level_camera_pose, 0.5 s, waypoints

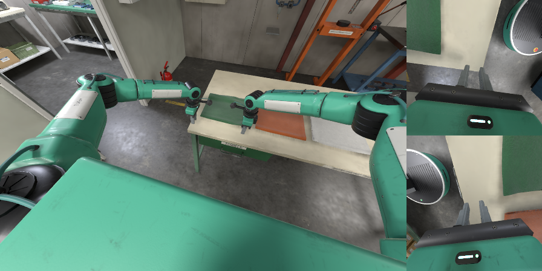R 230 616 475, -2 100 -5, 30 5 95, 24. L -58 623 557, -1 100 -5, -29 -5 -95, 24. Base. Head 17 54. Camera 1489, 0 82 58, 100 0 0
R557654369498600495530505595024 L485656389499600495471495405024 B500500500 E500500

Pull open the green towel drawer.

B401503500
